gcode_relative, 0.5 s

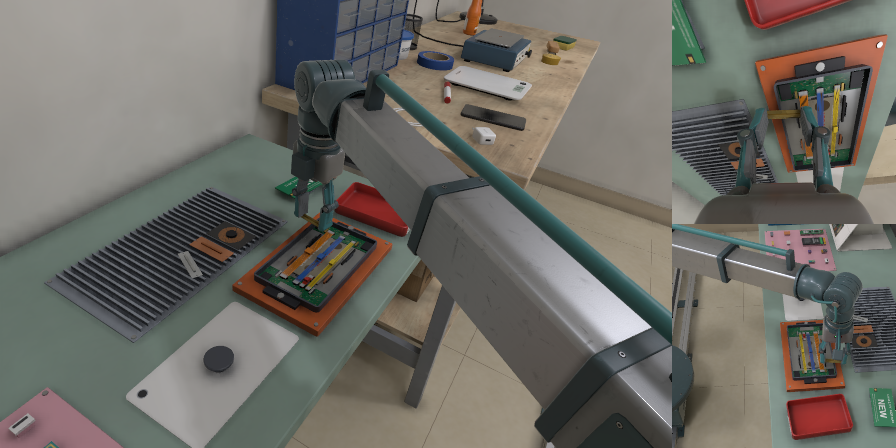R 735 -437 52, 0 0 -100, -99 14 0, 43. Camera 403 129 509, 37 -72 -58, -85 -51 10

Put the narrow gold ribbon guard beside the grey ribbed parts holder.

G91 G1 X83.2 Y26.3 Z-13.7 A0.2 B-0.1 C-13.0 S33.8
